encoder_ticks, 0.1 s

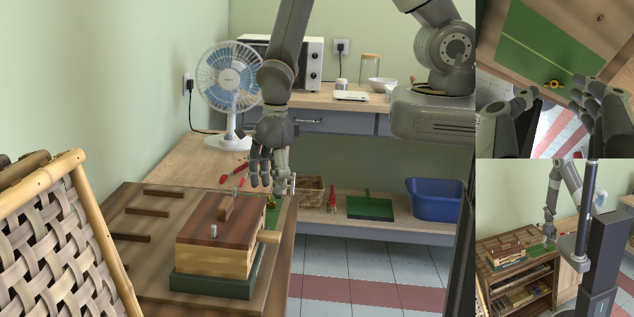R joints -14 35 -5 133 11 15 48, 433 60 77, 0 0 -100, 54 -84 0, 60, tips 0 -42 176, 30 40 178, 0 40 178, -30 40 178. Torso joints 886. Base. Camera 185 1345 545, 24 -92 -30, -96 -26 3
1887,2443,1986,3558,2177,2221,2599,60,0,-42,176,30,40,178,0,40,178,-30,40,178,886,0,0,2048

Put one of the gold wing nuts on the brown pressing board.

1889,2454,1990,3555,2182,2209,2601,60,0,-42,176,30,40,178,0,41,178,-30,40,178,886,0,0,2048
